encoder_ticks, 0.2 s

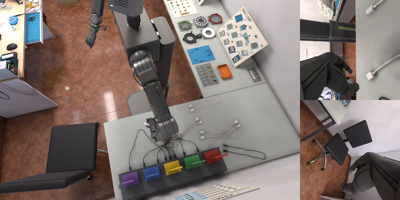R joints 2 101 -55 128 144 7 -114, 336 -340 1039, 39 -18 -90, 42 91 0, 15, tips 13 20 105, 13 59 105, 6 37 62, -8 34 55, -18 33 50. L joints -13 74 -72 85 -2 42 -48, 108 340 846, 53 -36 -77, 56 83 0, 16, tips 12 -20 104, 13 -59 105, 5 -37 63, -8 -34 55, -18 -33 50. Torso joints 930. Base. Camera 187 657 2103, -11 -36 -93, -95 32 -1
2072,3201,1425,3506,3687,2123,750,15,13,20,105,13,59,105,6,37,62,-8,34,55,-18,33,50,1895,2895,1232,3014,2020,2526,1501,16,12,-20,104,13,-59,105,5,-37,63,-8,-34,55,-18,-33,50,930,0,0,2048

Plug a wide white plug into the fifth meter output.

2073,3201,1424,3506,3687,2123,750,15,13,20,105,13,59,105,6,36,61,-8,34,55,-18,33,49,1972,2828,1199,2898,1862,2620,1516,16,12,-20,104,12,-59,105,5,-36,63,-8,-34,55,-18,-33,50,930,0,0,2048
